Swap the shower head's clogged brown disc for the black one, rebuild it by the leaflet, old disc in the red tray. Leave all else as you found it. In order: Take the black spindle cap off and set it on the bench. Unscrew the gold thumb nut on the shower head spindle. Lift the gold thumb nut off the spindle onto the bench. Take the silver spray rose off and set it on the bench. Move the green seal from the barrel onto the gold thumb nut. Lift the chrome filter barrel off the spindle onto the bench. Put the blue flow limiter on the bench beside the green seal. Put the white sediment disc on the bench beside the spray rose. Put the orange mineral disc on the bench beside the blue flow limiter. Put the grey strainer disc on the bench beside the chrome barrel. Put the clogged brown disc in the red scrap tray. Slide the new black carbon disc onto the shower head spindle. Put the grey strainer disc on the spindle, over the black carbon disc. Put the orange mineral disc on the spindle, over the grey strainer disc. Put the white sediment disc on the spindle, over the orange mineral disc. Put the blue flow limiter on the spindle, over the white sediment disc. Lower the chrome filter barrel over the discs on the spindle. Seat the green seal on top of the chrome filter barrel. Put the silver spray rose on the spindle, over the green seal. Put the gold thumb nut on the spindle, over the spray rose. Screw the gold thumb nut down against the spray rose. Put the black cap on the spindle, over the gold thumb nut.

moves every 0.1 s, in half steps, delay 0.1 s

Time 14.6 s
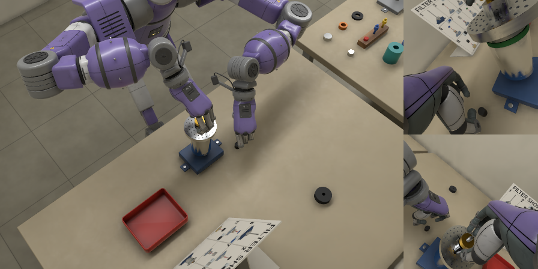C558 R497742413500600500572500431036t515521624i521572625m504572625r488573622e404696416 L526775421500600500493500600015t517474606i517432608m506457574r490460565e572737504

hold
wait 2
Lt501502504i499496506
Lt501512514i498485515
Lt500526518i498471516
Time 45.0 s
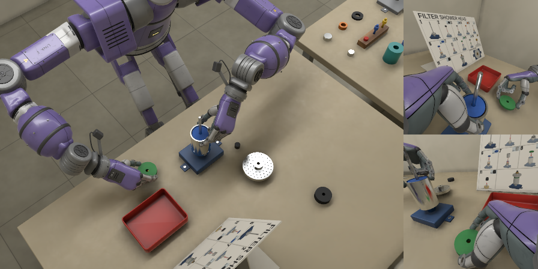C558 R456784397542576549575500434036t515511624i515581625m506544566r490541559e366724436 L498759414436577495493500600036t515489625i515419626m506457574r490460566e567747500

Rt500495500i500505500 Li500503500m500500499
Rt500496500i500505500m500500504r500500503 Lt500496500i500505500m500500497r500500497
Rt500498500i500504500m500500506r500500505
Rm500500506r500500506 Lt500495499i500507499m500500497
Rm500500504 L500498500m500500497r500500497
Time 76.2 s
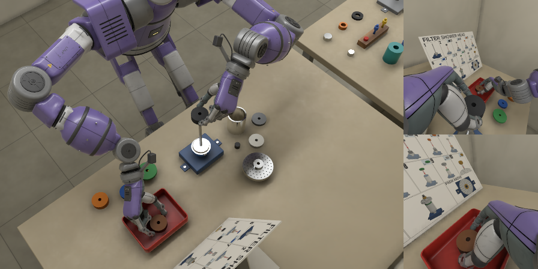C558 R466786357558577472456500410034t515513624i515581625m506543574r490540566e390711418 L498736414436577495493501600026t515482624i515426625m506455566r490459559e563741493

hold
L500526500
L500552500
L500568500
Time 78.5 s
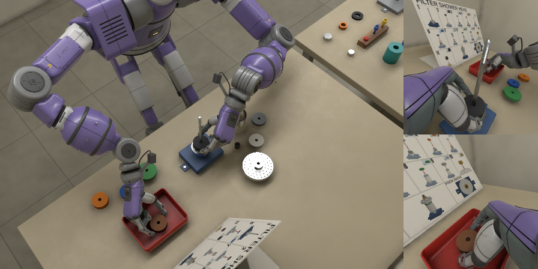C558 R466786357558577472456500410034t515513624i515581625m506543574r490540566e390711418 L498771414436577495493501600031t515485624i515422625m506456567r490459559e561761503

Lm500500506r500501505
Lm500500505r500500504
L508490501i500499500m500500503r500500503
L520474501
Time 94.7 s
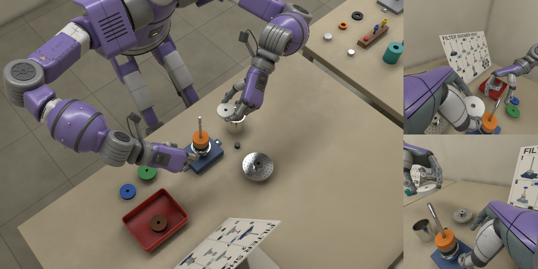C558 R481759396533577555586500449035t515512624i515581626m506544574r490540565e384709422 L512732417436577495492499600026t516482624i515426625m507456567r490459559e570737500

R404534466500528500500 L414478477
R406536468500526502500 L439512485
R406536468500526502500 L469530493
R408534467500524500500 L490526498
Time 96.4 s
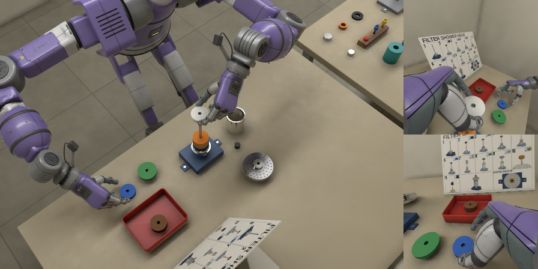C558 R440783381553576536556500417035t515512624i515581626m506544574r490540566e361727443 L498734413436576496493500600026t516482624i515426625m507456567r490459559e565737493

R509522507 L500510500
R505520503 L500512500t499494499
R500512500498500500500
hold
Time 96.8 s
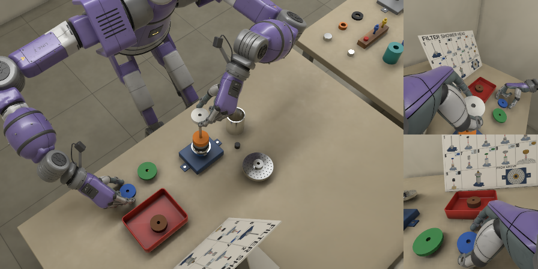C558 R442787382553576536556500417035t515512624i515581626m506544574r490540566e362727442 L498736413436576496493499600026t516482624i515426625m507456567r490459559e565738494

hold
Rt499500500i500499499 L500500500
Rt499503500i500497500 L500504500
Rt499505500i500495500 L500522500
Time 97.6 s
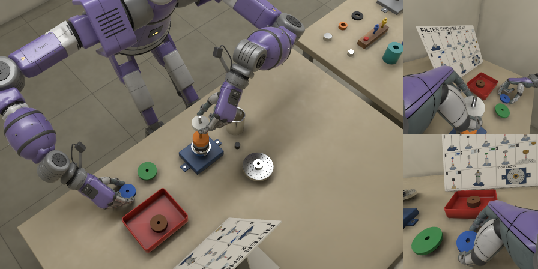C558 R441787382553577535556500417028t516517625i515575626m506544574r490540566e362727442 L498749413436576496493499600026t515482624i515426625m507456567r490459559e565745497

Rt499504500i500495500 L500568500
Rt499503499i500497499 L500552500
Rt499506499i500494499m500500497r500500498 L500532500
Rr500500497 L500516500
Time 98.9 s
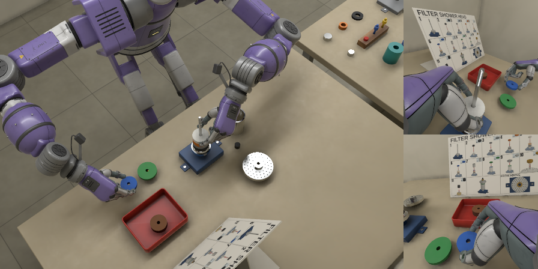C558 R447773385551577539561500421026t515518624i515574625m507544566r490541559e361727443 L498761413436577496493500600029t516484625i515424625m507456567r490459559e564752500

R568418532502476500500 L502498500t500504500i500496500
R570422534502476500500 L514484500m500500503r500501502
R568422534500476500500 L531470501i500497500m500500505r500501505
R568422534500476500500e533460463 L556466508t499500500m500500506r500501505
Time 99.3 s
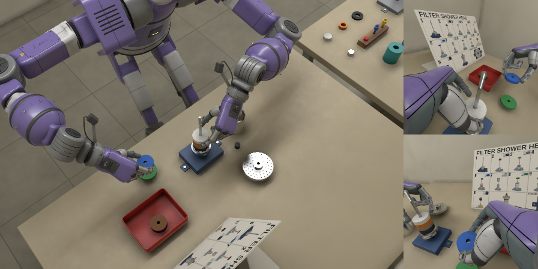C558 R461756393543577547574500433025t516518624i515574625m507544566r490541559e367718435 L501757413436576496493500600034t516488625i515420625m507457569r490459561e565750501

R570422536500478500500 L577472517t499501500i500497500r500500504e531480534
R570424536502478500500 L580488534t499505500i500494500m500500503r500500503e537486555
R572418536500476498500 L575504553
R574426537500476500500 L565520569500500500500
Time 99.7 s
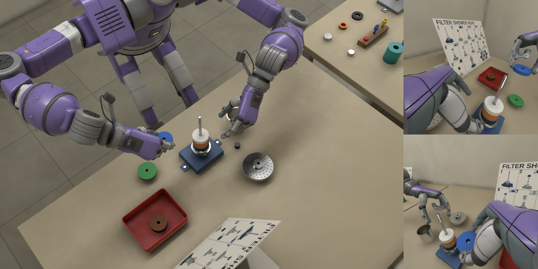C558 R476739401534577554585500447025t516518624i515574625m507544566r490541559e377707427 L518755421436577496493500600040t515491625i515415625m507457574r490460566e573748512

R577434539500478500500 L559526572
R581458542502486498500 L555530571
R581486542 L551534567
R555514530500500500500 L533538546
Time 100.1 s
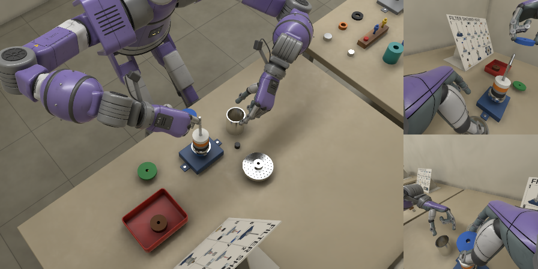C558 R493729410528577558590500456025t516518624i515574625m507544566r490541559e390697422 L530761436436577495493500600042t515493625i515414625m507457574r490460566e577750531

R527530516 L516538524
R509526503 L505524507
hold
L500502500
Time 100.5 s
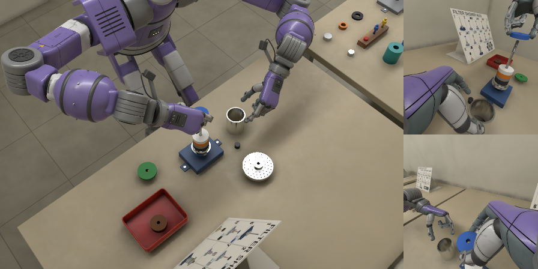C558 R497734412528577558590500456025t516518624i515574625m507544566r490541559e392697421 L532766439436577496493500600042t515493625i515414625m507457574r490460566e577751536

hold
hold
hold
L486506498
R498502502 L471512496
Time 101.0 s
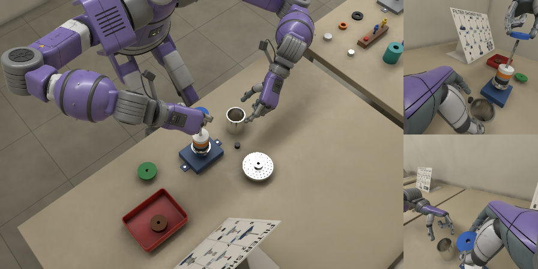C558 R497734412528577558590500456025t516518624i515574625m507544566r490541559e392697421 L531767439436576496493500600042t515493625i515414625m507457574r490460566e577752536

R498508502 L469518497
R500510500 L477522497
R500510500 L486524498
R500510500 L492520499
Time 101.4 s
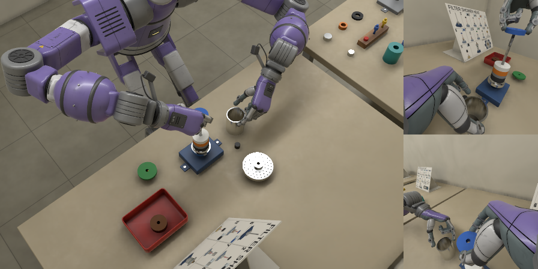C558 R497736412528577558590500456025t516518624i515574625m507544566r490541559e392698421 L526771439436577496493500600042t515493625i515414625m507457574r490460566e576755535

L498510500
R500502500 L500504500
Le504494501
hold
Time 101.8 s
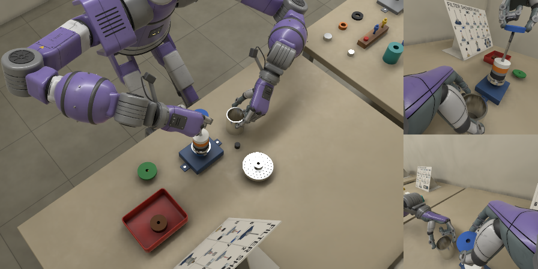C558 R497737412528577558590500456025t516518624i515574625m507544566r490541559e392698421 L525773439436577496493500600042t515493625i515414625m507457574r490460566e576755535

hold
R500518500 Lt500498500i500503500
R500540500 Lt500496500i500505500
R500558500t499506499 Li500505500
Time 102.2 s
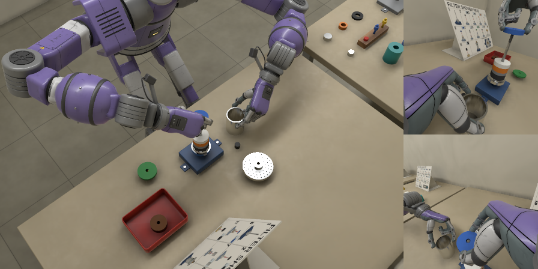C558 R497740412528577558590500456025t516518624i515574625m507544566r490541559e392700420 L525773439436577496493500600039t515491625i515416625m507457574r490460566e576754535

R500566500 Li500505500
R500566500 Lt500502500i500505500
R500560500 Lt500499500i500502500
R500542500 Lt501495500i501505500m500500497r500500498
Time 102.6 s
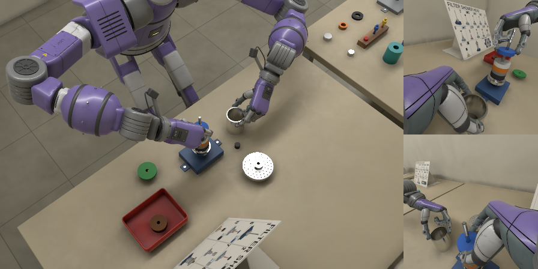C558 R497754412528577558590500456026t514518624i515573625m507544566r490541559e392705418 L525773439436577496493500600038t515491625i515420625m507457574r490460566e576754535

R500528500 Lt501493500i501503500r500500497
R500514500 Li500505500m500500497
Lt500494499m500500497r500500497
Rt501506500 Li500506499m500500497r500500497
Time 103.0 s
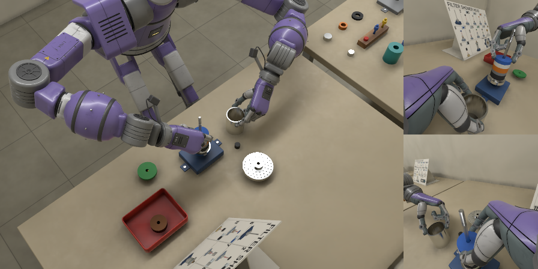C558 R497758412528577558590500456025t515518624i515573625m507544566r490541559e393706418 L525773439436577496493500600036t515489625i515420626m507456570r490460562e576754535

Lm500500497
Rt501504500i501495500 L500496500m500500497r500499498
Rt500502500i500498500 L500476498
Rt499500500i500501500 L497450496
Rt499499500i500501500 L488422490
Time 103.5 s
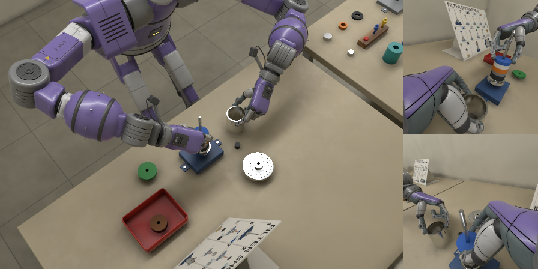C558 R497758412528577558590500456026t515517625i515574626m507544566r490541559e393706418 L525769438436577496493500600036t515490624i515420625m507456567r490459560e576753534

Rt499498500i500502500 L479406481
Rt500497500i500503500 L474402474
R498498498t500495500i500506500m500500501r500500501 L469400470
R492482487t500497500m500500505r500499504 L468402473
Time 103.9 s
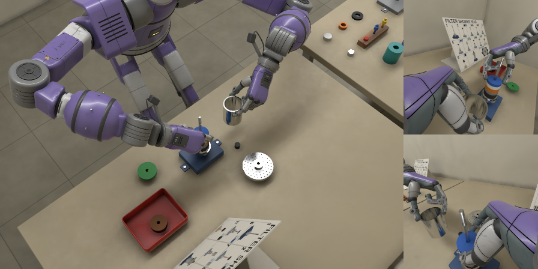C558 R497758412528577558590500456030t515515625i515577626m507544566r490541559e392706418 L521750434436577496493500600036t515490624i515420625m507456566r490459560e577745521

R486468472m500500506r500499505 L467398471e492442432
R470468450m500500506r500499505 L467402471e488438437
R454476434t500498500i500502500 L467402469498500500500
R435502443500508500500t500495500i500505500m500500502r500500502 L460410466
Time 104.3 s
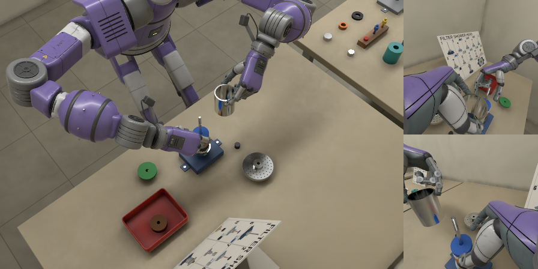C558 R492752404528577557590500456035t514513625i515581626m507543572r490540564e390706419 L514728428436577496493500600036t515490624i515420625m507456566r490459560e574732506

R420530464500514500500 L453420458
R412546479500516500500 L440450448
R413550485500516500500m500500501 L437486443
R415552486500518500500 L455522458
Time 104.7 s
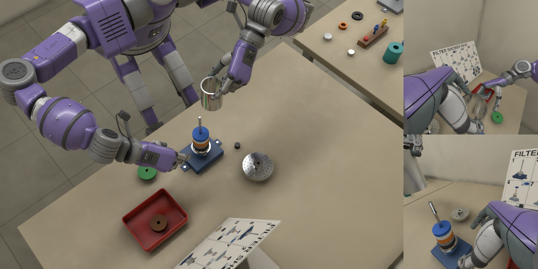C558 R475759397534577554585500447041t514508625i515586626m507543574r490540566e377714426 L502714418436577496493500600036t515490624i515420625m507456566r490459560e566723492

R417552488500516500500 L479546479
R418556490500516500500 L493558493
R422556492500516500500 L498562498
R446554494 L500562500e511534519
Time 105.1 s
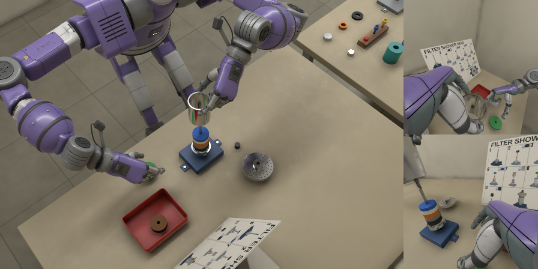C558 R457770394541577550577500437042t515508625i515586626m507543574r490540566e366722437 L498724413436577495493500600036t515489624i515420625m507456566r490459560e565730492

R477544495500504502500 L500560502
R493528497 L504556501
L502546500
L500526500
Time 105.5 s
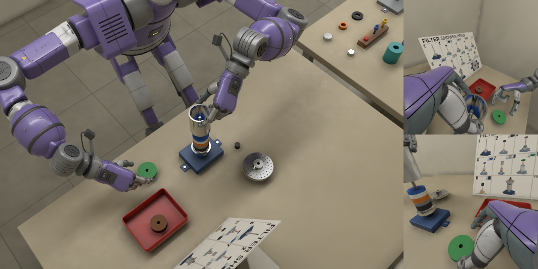C558 R452778393542577548575500434042t515508625i515586626m507543574r490540566e365723437 L498737413436576495493500600036t515489624i515420625m507456566r490459560e566737495

hold
hold
R508506511 L500504500
R515514520 L500506500
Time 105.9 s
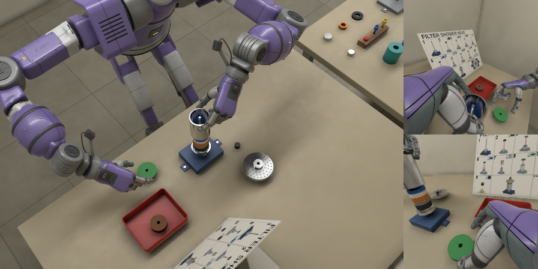C558 R452778393542577548575500434042t515508625i515586626m507543574r490540566e365723437 L498739413436576495493500600036t515489624i515420625m507456566r490459560e566738495

R515520520 L500508500
R514520514 L500510500
R509522507 L500510500
R503520504 L500508500
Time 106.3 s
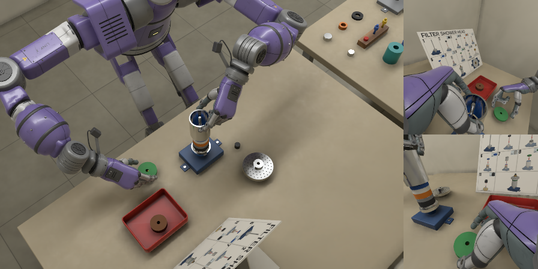C558 R456782397542577548575500434042t515508625i515586626m507543574r490540566e366723436 L498741413436576495493500600036t515489624i515420625m507456566r490459560e566739495

L500506500
R500504500
hold
R500500500
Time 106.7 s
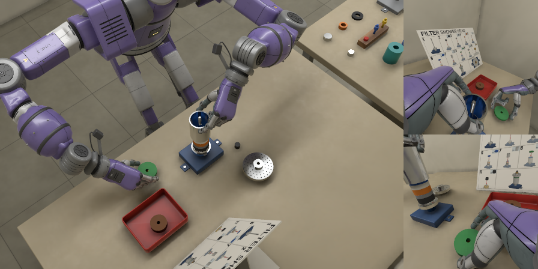C558 R456785397542577548575500434042t515508625i515586626m507543574r490540566e366723436 L498742413436576495493500600036t515489624i515420625m507456566r490459560e566740496

Rt500502500i500498500 L500504500
Rt500504500i500496500 L500524500
L500546502
Rt500504500i500496500 L500560502
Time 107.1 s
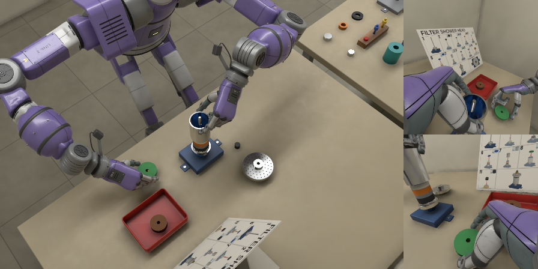C558 R456784397542577548575500434038t515510625i515583626m507543574r490540566e366723436 L498745413436577495493500600036t515489624i515420625m507456566r490459560e566743497

Rt500503500i500496500 L500566500
Rt500503500i500495500 L500554500
Rt500503500i500495500 L500536500
Rt501502500i501497500m500500499 L500516500
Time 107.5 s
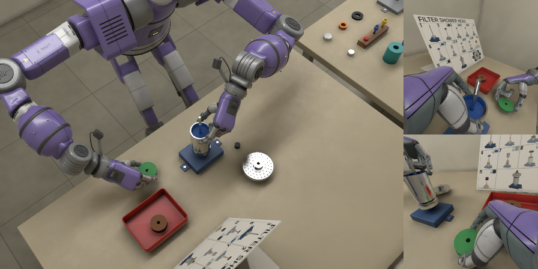C558 R456784397542577548575500434034t514512625i515579626m507543574r490540566e366723436 L498757413436576495493500600036t515489624i515420625m507456566r490459560e565749500

Rt501505499i501495499m500500497r500500498
Rr500500497
Rt500507499i500494499m500500497
Rm500500497r500500497
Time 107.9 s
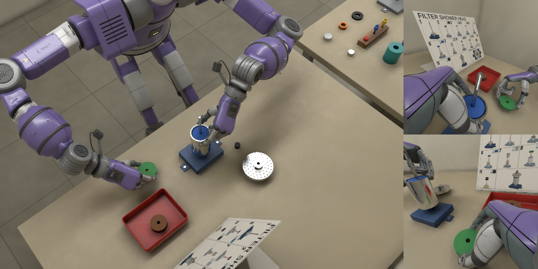C558 R456784397542577548575500434033t515513624i515578625m507544571r490540563e366723436 L498759413436576495493500600036t515489624i515420625m507456566r490459560e565749500

Rm500500497r500500497
R500496500i501494500m500500497 Lt500495500i500504500r500500499
R500476500 Lt500498500i500501500
R504450501500498498500m500501498r500501499 Lt500501500i500499500r500500501
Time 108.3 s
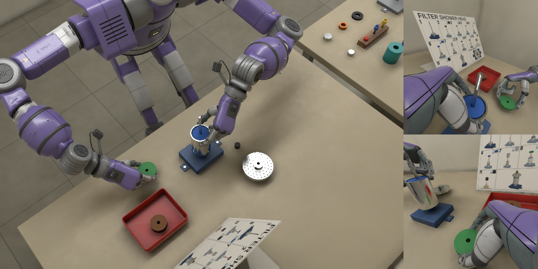C558 R456782397542577548575500434033t515513624i515578625m507544568r490540560e365723437 L498759413436576495493500600036t515490624i515420625m507456566r490459559e565749500

R519426507500494498500 Lt500502500i500499500r500500501
R536410513500490500500 Lt500502500i500498500
R547408515500486502500 Lt500503500i500498500
R551408517500486500500 L504498499t500503500i500497500
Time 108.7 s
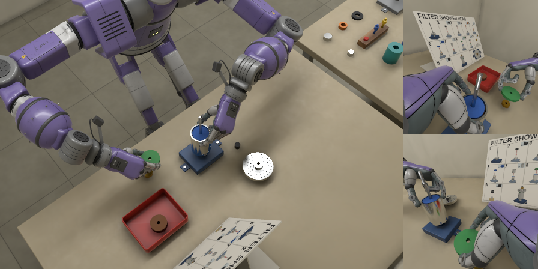C558 R462765399539577551580500439033t515513624i515578626m507545567r490541560e367720435 L498759413436576495493500600039t514492624i515418625m507456566r490459560e565749500

R556408520502486500500 L518482501t500501500i500496500m500500503r500501502
R556408520502484500500e535464466 L539466502t500496500i500504500m500500508r500501506
R555408518500484500500 L569466500t500490500i500510500
R555412518500486500500 L594478494t500487500i500512500e526476526
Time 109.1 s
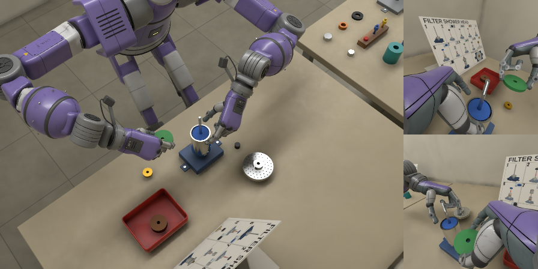C558 R474745404532577555586500449033t515513624i515578626m507545567r490541560e374712429 L506753413436576495493500600036t514489624i515420625m507457573r490460565e568746502

R562416521500486498500 L601506483t501489500i501505500
R569430526500488498500 L595532472t501502500
R579456529502492500500 L594548464t501499500i501506500m500500499r500500499
R581488528 L591552462t500501500i500502500m499500500r500500501
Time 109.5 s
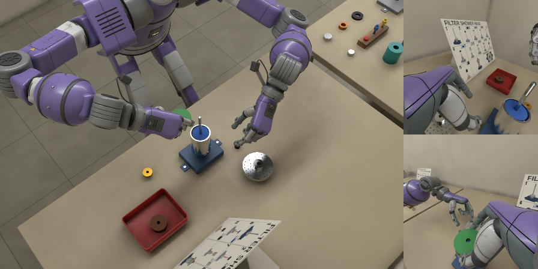C558 R488730410528577558590500457033t515513624i515578626m507545567r490541560e386702423 L528758408435576496493500600027t515483624i515426625m507456574r490460566e570746505

R558516520 L589552460t500496500i500502500r500500501
R528532512 L583554463t500498500i500501500r500500501
R509526503 L557554473t500495499i500506499m500500498r500500498
L528548486t499500500i499500500m501500500r500500499
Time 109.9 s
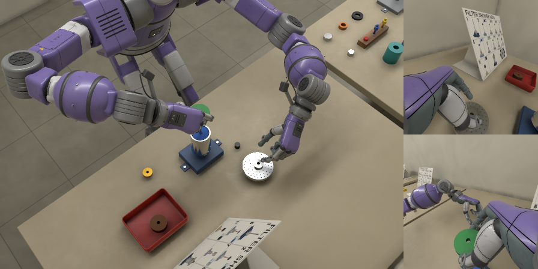C558 R497734413528576558590501457033t515513624i515578626m507545567r490541560e391700420 L545770401435576496493500600021t516480624i516430625m506457574r490460566e566748500

L512532496t500495499i500503499m500500499r500500499
R498500500 L504510499t500500501i500497501m500500502r500500501
Lm500500501
Rt502506500i500494499r500501499
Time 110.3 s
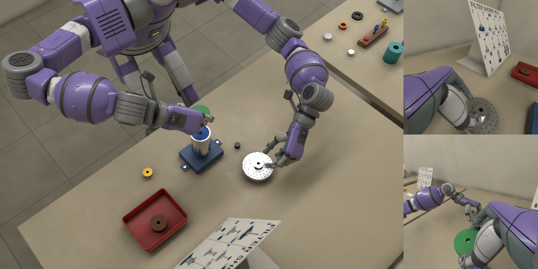C558 R497734413528576558590500457033t515513624i515578626m507545567r490541560e391700420 L546774400436576495493500600020t515478624i516429626m506457574r490460566e565749499

L498502498
R500502500 L488506498
R500504500 L475514498502500498500
R500508500 L473520498
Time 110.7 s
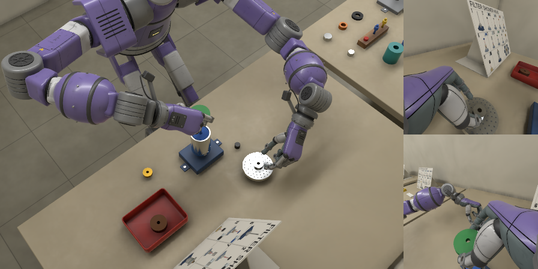C558 R497735413528576558590500457033t516513624i515578625m507545567r490542559e391700420 L544775400436577496493500600021t515479625i516429626m506457574r490460566e564750499

R500510498t499506500 L480522499
R500510500 L488522500
R500508500 L496518499
R500506500 L500512500
